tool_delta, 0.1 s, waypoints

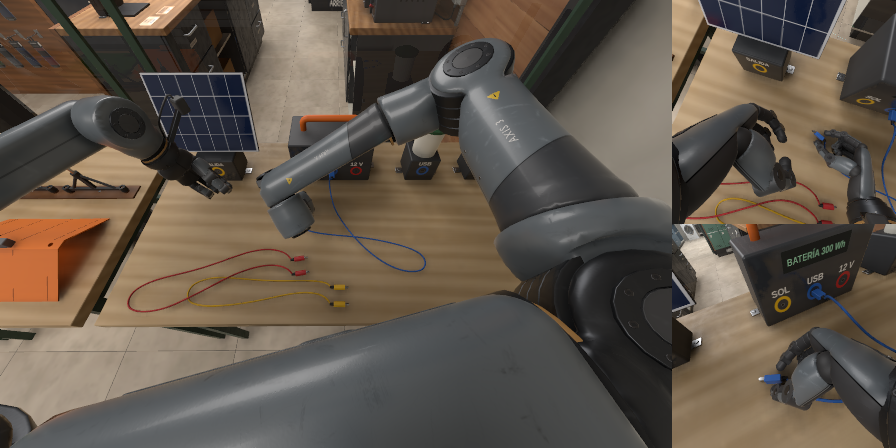R -148 533 381, -62 74 26, 63 27 73, 11, tips 17 27 123, 25 65 124, 6 44 75, -13 41 66. L -251 412 343, 69 69 -24, 47 -67 -57, 11, tips 17 -27 108, 26 -66 109, 6 -44 75, -13 -40 67. Base. Head -14 58. Camera 548, 0 85 53, 100 0 0

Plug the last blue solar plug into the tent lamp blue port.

R501497501499499499494t500504500i500497500m500500500r500500500 L500500500500500500499t499500500i500500500m500500500r500500500 B500500500 E499499
